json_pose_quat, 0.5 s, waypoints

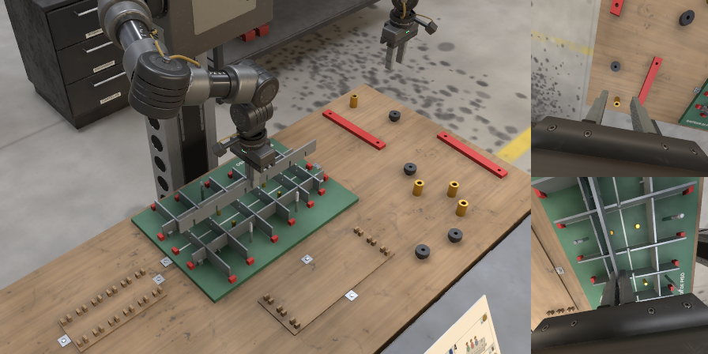R 436 -200 127, 1 0 -100, -100 5 -1, 4. L 422 379 205, 0 0 -100, -1 -100 0, 40. Base. Camera 1211 -936 1124, -52 52 -68, 71 71 1
{"right": {"position": [0.436, -0.200, 0.127], "rotation": [0.003, -0.690, 0.724, -0.005], "gripper": 0.004}, "left": {"position": [0.422, 0.379, 0.205], "rotation": [0.002, 1.000, -0.003, -0.001], "gripper": 0.040}, "base": [0.000, 0.000, 0.000]}

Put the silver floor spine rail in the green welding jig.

{"right": {"position": [0.409, -0.198, 0.095], "rotation": [-0.001, -0.691, 0.723, -0.002], "gripper": 0.000}}
